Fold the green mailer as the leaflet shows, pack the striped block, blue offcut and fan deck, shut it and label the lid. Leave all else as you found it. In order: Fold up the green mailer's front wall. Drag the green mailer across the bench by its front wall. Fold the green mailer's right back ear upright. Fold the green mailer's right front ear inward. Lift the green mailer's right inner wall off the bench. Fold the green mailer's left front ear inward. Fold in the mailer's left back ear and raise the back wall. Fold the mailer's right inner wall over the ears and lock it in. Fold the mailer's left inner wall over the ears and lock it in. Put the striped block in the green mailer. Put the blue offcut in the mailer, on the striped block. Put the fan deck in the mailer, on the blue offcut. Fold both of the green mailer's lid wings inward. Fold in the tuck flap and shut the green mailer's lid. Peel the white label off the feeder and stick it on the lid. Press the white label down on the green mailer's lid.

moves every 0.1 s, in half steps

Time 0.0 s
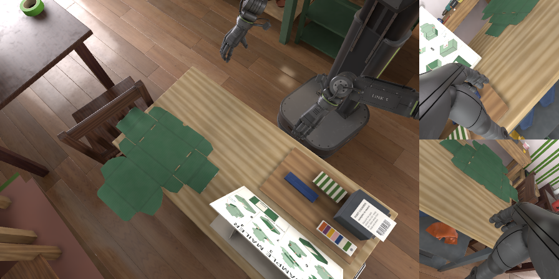C567 R502732437500600500420500441081t513490603i518589604m503590605r489590602l476588586e536688525 L559738357500600500581500559081t513510603i518411604m503410605r489410602l476412586e643675336

R502498501 L502498501
B502498500
B509493501
B518485502
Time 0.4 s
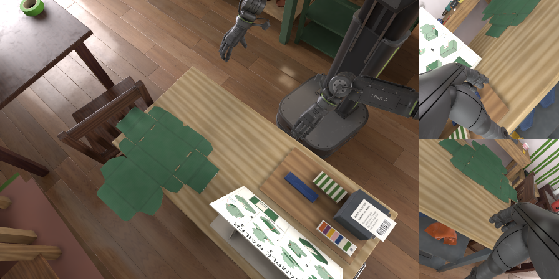C567 R500731436500600500420500441081t513490603i518589604m503590605r489590602l476588586e534688525 L558737357500600500580500559081t513510603i518411604m503410605r489410602l476412586e642675336

B526478504
B534471504
B541466505
B547461506
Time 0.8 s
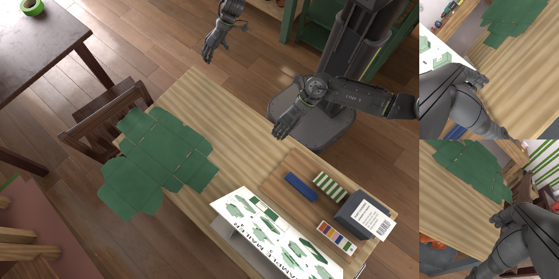C567 R480732436500600500420500440081t513490603i518589604m503590605r489590602l476588586e516688525 L539738358500600500580500560081t513510603i518411604m503410605r489410602l476412586e626675337

B550458506
B552456506
B553456506
B553457507
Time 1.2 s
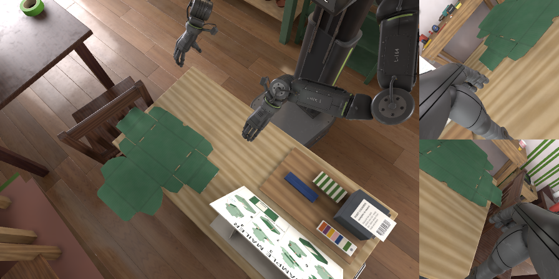C567 R452732435500600500422500438081t513490603i518589604m503590605r489590602l476588586e487688524 L512738358500600500579500562081t513510603i518411604m503410605r489410602l476412586e600675338

B550459507
B546461506
B540466505
L506498502 B534471504
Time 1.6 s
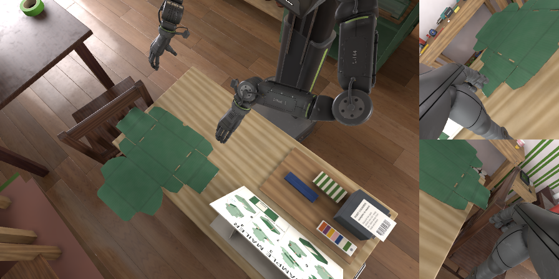C567 R427732433501600500423500437081t513490603i518589604m503590605r489590602l476588586e460688524 L489738357501600500577500563081t513510603i518411604m503410605r489410602l476412586e577675339

B526478503
B518485502
B509493501
hold
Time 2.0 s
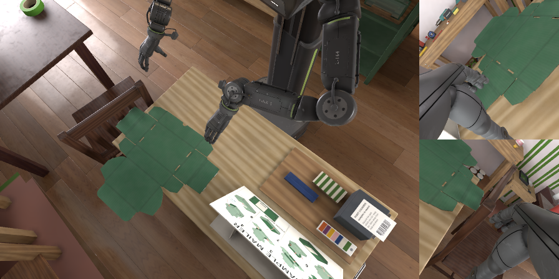C567 R419732433500600500423500436081t513490603i518589604m503590605r489590602l476588586e449688523 L481738357500600500577500564081t513510603i518411604m503410605r489410602l476412586e567675340

hold
R504498501
hold
hold
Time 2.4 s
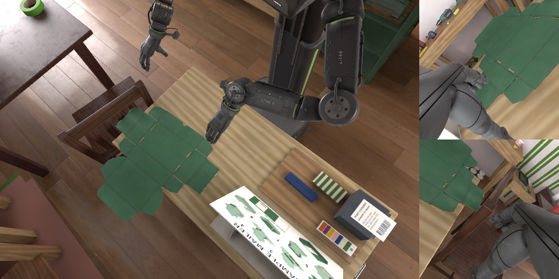C567 R420732433500600500423500436081t513490603i518589604m503590605r489590602l476588586e449688523 L482738357500600500577500564081t513510603i518411604m503410605r489410602l476412586e567675340

hold
hold
hold
hold
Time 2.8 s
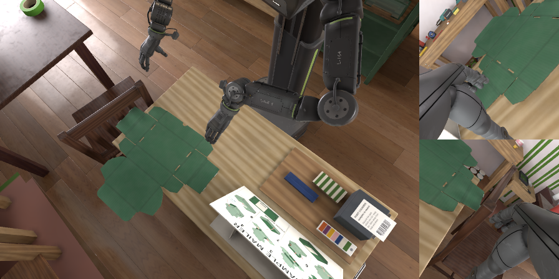C567 R420732433500600500423500436081t513490603i518589604m503590605r489590602l476588586e449688523 L482738357500600500577500564081t513510603i518411604m503410605r489410602l476412586e567675340

hold
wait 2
Li499500500m500508500r500503501
Li497500500m500529494r500520500l501510505
Li496500500m501546476r501549484l504536503
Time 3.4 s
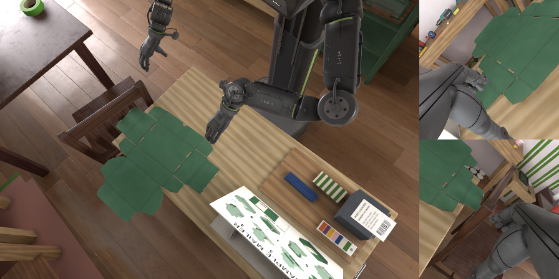C567 R420732433500600500423500436081t513490603i518589604m503590605r489590602l476588586e449688523 L482738357500600500577500564081t513510603i517411604m503422605r490417603l477414587e567675340

Li496500500m502541464r502550462l506553484
Lm503522468r501530458l504541461
Lm501507483r501509473
Lm500502494
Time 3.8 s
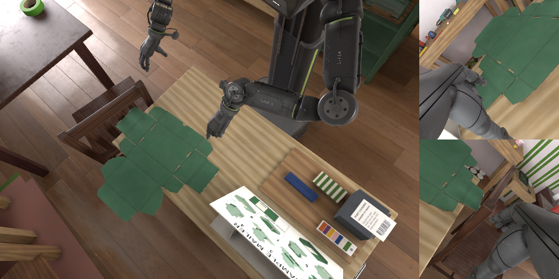C567 R420732433500600500423500436081t513490603i518589604m503590605r489590602l476588586e449688523 L482738357500600500577500564061t513511603i513412604m505463569r491466564l482468562e567675340

Lm500500495r501500498
Lr500500498l501500498
Ri499500500m500492500r500497501 Lr500500496l501500497
Ri497500500m500471494r500480500l501490505
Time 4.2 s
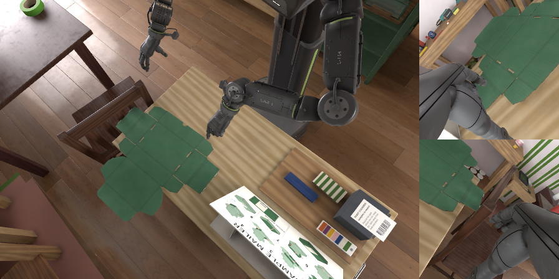C567 R420732433500600500423500436081t513490603i518589604m503588605r489589602l476588586e449688523 L482738357500600500577500564060t513511603i513412604m505463562r491466558l482467551e567675340

Ri496500500m501454476r501451484l504464503 Lr500500498
Ri496500500m502459464r502450462l506447484
Rm502478468r502469457l505459461
Rr501491473l502483463
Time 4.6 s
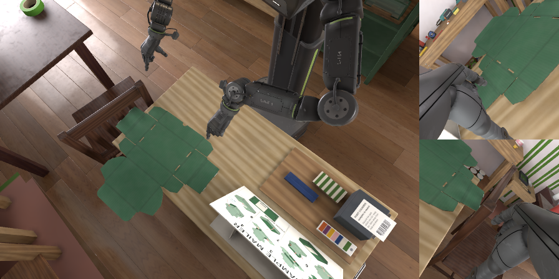C567 R420732433500600500423500436061t513490603i513589604m505538572r491534568l482534571e449688523 L482738357500600500577500564060t513511603i513412604m505463562r492467556l482467550e567675340

Rm500498494l501498482
Rm500499495
R503496495500498500500t500503501i500492501r500501496l500500497 L496496499498506499500
R513488475498490501500t500508501i500486494 L475486493497520497500
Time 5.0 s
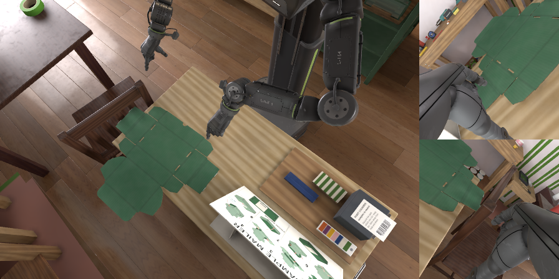C567 R420732433500600500423500436059t513490603i513586604m505536563r491533558l482532552e449688523 L482738357500600500578500563060t513511603i513412604m505463562r492467556l482467550e567675340

R521480452497482503500t500511497i500485489 L454474486493536496500
R527474437497476505500t500511492i500489487 L439466480489546495500
R526472433495474505500t500511487i501490492 L433464478489550495500
R528472433495474505500t500510489i501490497 L433464480487550494500
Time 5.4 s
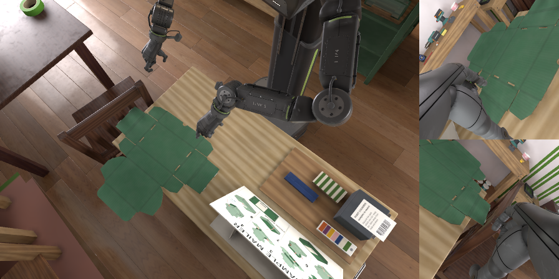C567 R424728423498600498431497427035t513505597i513568592m505536562r491534556l482533550e448690516 L473733354503600494590500543060t513511603i513412604m505463562r492467556l482467550e561671338

R528472435495474505500t500512493i500496499 L435464480488552497500
R530474434495474505500t500508498i500499500 L437464481486552498500
R530472434493474504500t500506499i501492498m500500499r500500499l500500499 L437464481488552499500e451460497
R530472434493474502500t501500500i500498500m500501500r500499500l500501500 L435464480487550501500
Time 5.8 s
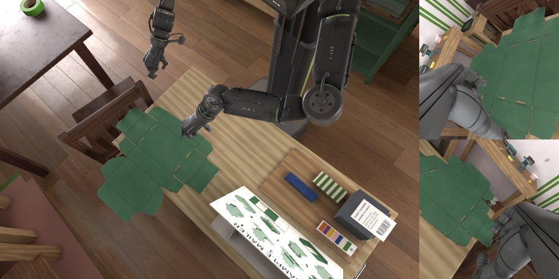C567 R428724411496600495443493418020t513516591i514561591m505536562r491534555l482533550e446692508 L461728350502599486599500514060t513511603i513412604m505463562r492467556l482467550e554666338

R528472435493476502500t501501500r500499500 L435464479487550501500
R528472435493476502500t501502500m500500501r500500501l500500501 L437464479487550503500
R530472435493474504500t500506498i501493498m500500499r500501499l501500499 L439464480487552503500
R530472435493474504500t500499500i500500501m500499500r500500499l501500500 L437464481486552505500
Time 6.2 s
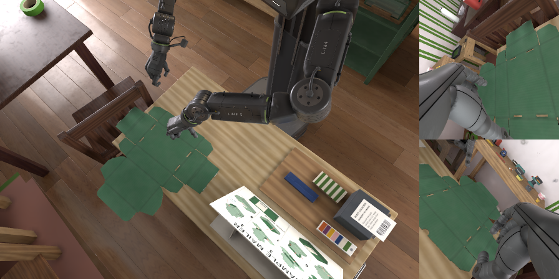C567 R433719400495599490456489411017t514519590i514559591m505537562r492534556l482533550e445693499 L450722346497598479599500484060t513511603i513412604m505463562r492467556l482467550e545659338

R530472435493474502500t500499500i500502501r500501500 L437464481486552505500
R530472435493474502500m500500501r500500501 L437464479486550505500
R528472435493474502500 L439466480486550507500
R528472435493474502500 L439464480488552507500
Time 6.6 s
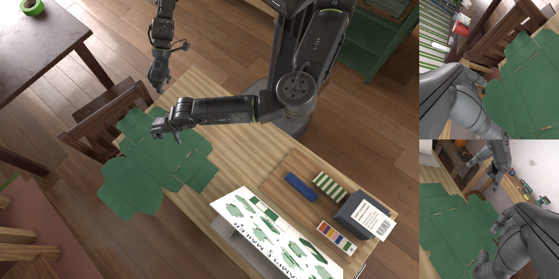C567 R437715390495599487469486406018t514518590i514561592m505536562r492534556l482533550e444693490 L440717342489596475591500458060t513511603i513412604m505463562r492467556l482467550e536657341

R528476443494478500500 L445470481490546508500
R521482462496486501500 L464478488494532507500
hold
hold
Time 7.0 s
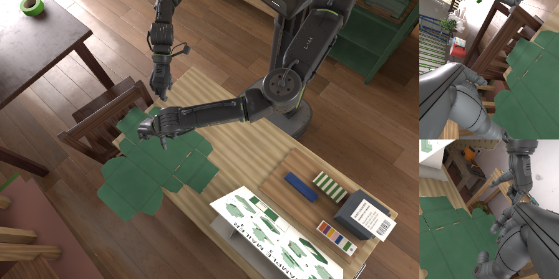C567 R440712380496599483481483403019t514518590i514561592m505536563r492534556l482533550e443692483 L430712339478594474578501437060t513511603i513412604m505463562r492467556l482467550e529659346

hold
L503498503498500499500
hold
hold
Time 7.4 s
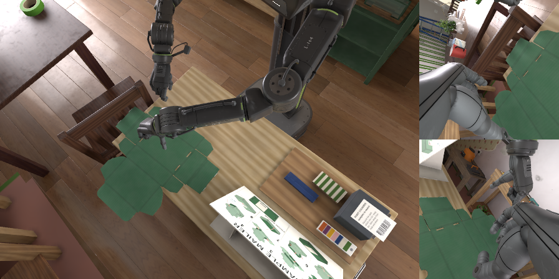C567 R441712380496599483481483403019t514518590i514561592m505536563r492534556l482533550e443692483 L430712339478594474578500437060t513511603i513412604m505463562r492467556l482467550e529659346

hold
hold
R503498503 L505496503
hold
hold
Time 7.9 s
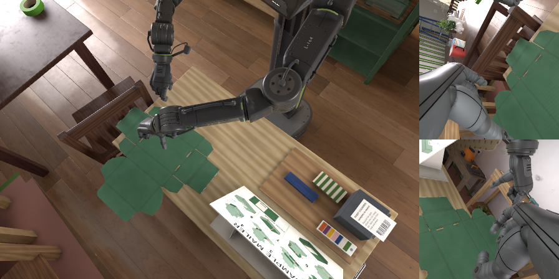C567 R441712380496599483481483403019t514518590i514561592m505536563r492534556l482533550e443692483 L430712339478594473578500437060t513511603i513412604m505463562r492467556l482467550e529658346

L503498503
R501498502
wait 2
R502502501 L503502503
R502512501e496508499 L503512503e495512503
R502526501e496522499 L503526503e495526503
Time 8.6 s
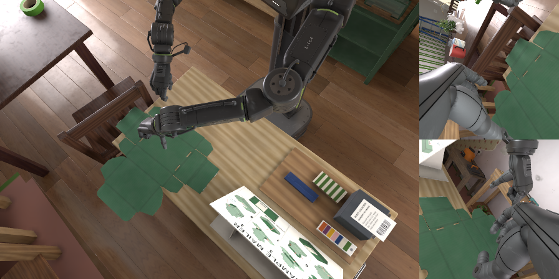C567 R441712380496599483481483403019t514518590i514561592m505536563r492534556l482533550e443692483 L431712340478594473578500437060t513511603i513412604m505463562r492467556l482467550e529659346

R501540502e496538499 L502540501e495540503
R501552502e500550500 L502552501e495554505
R501562502e502556501 L502562501e495560505
R502562501e502558501 L501562502e495562505
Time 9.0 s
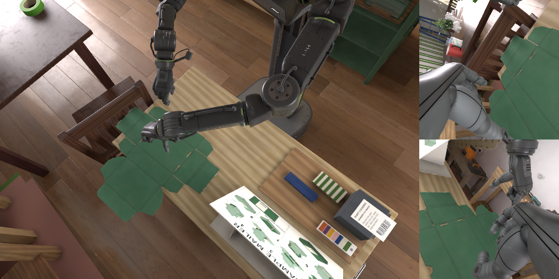C567 R441721381496599483481483403019t514518590i514561592m505536563r492534556l482533550e443699483 L431721340479594473578500437060t513511603i513412604m505463562r492467556l482467550e529667346

R502558501e501556498 L501556502e495558503
R502552501e501554498 L503552503e495556503
R501552502e501552498 L503550503e497554503
R501548502e501550498 L504548501e497554503
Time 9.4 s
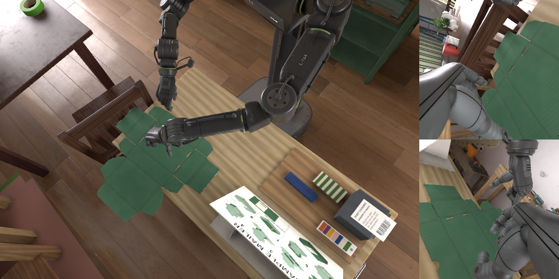C567 R441731380496598483481483403019t514518590i514561592m505536563r492534556l482533550e443709483 L431731340478594473578500437060t513511603i513412604m505463562r492467556l482467550e529676346

R501550502e501550498 L502548501e495552503
R502550501e501550498 L502548501e495552503
R502548501e499550498 L501546502e495552503
R502548501e499552498 L501548502e497554503
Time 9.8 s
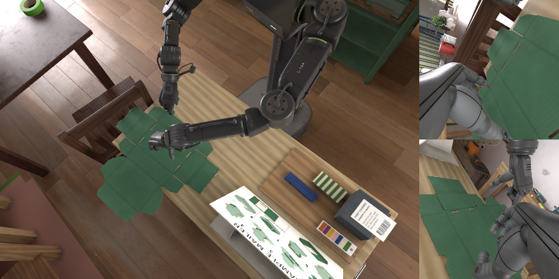C567 R441740380496599483481483403019t514518590i514561592m505536563r492534556l482533550e443718484 L431740340478594473578500437060t513511603i513412604m505463562r492467556l482467550e529685346

R501552502e501554498 L503552503e497556503
R501552502e501552498 L504552501e497554503
R501548502e501550498 L502548501e497552503
R502546501e499548498 L501546502e495550503
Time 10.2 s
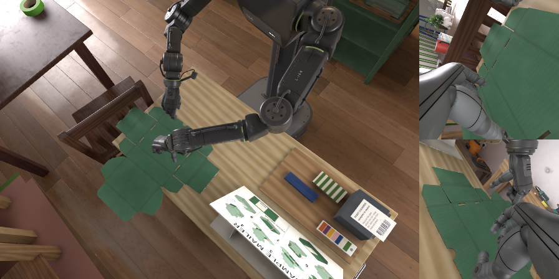C567 R441749381496599483481483403019t514518590i514561592m505536563r492534556l482533550e443727484 L431749340478594473578500437060t513511603i513412604m505463562r492467556l482467550e529694346

R502540501e497548497 L501540502e496548501
R502530501e497540497 L501530502e498538499
Le498524501
hold
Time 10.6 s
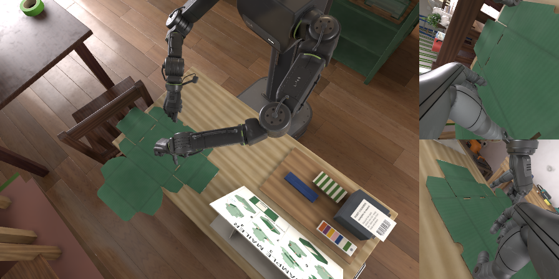C567 R441754380496599483481483403019t514518590i514561592m505536563r492534556l482533550e443734483 L431754340478594473578500437060t513511603i513412604m505463562r492467556l482467550e529701345

hold
hold
hold
hold
Re480474505
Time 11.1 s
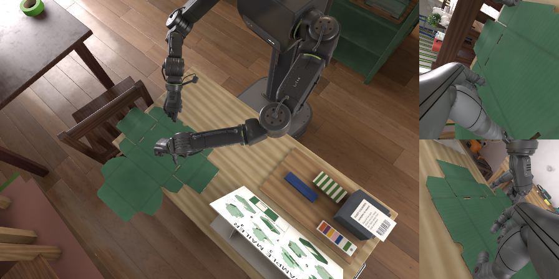C567 R441754380496599483481483403019t514518590i514561592m505536563r492534556l482533550e443734483 L431754340478594473578500437060t513511603i513412604m505463562r492467556l482467550e529701346

Re461446508
Re448424509
Re449416505
Re454414500
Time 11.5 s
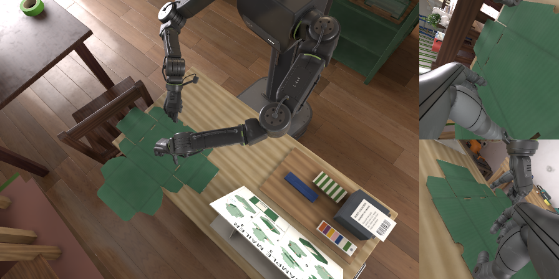C567 R441755380496598483481483403019t514518590i514561592m505536563r492534556l482533550e436723484 L431755340478594473578500437060t513511603i513412604m505463562r492467556l482467550e529701346

Re460412495
Re469420494
hold
hold
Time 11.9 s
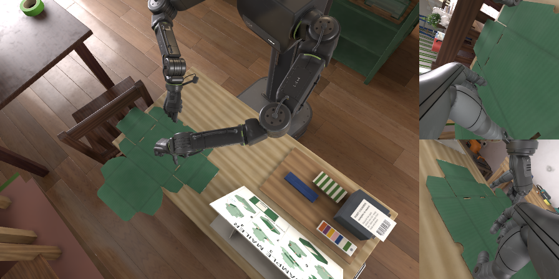C567 R441754380496598483480483403019t514518590i514561592m505536563r492534556l482533550e430710484 L431755340478594473578500437060t513511603i513412604m505463562r492467556l482467550e529701346

hold
hold
R502512501 L501520502
R502526499500498500500 L501540502
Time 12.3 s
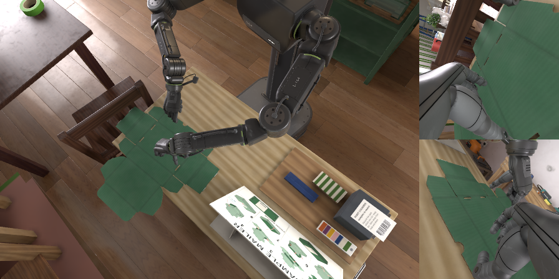C567 R441755381496599483481483403019t514518590i514561592m505536563r492534556l482533550e430710484 L431756340478594473578500437060t513511603i513412604m505463562r492467556l482467550e529701346

R502536499 L501552504
R501538498e505514495 L501548502
R502538499e505514495 L501542502
R500536500498500499500e505514495 L501534502
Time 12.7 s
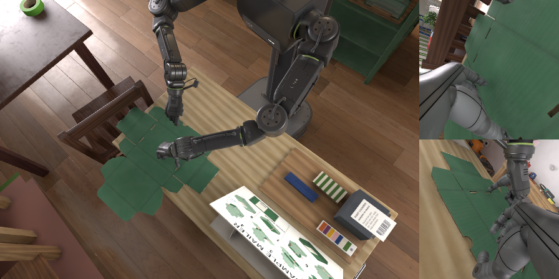C567 R441762380497599483481483403019t514518590i514561592m505536563r492534556l482533550e431712483 L430765340479594473578500437060t513511603i513412604m505463562r492467556l482467550e528706348

R502526501 L501526502
L503520503
L504518501
Li502498500
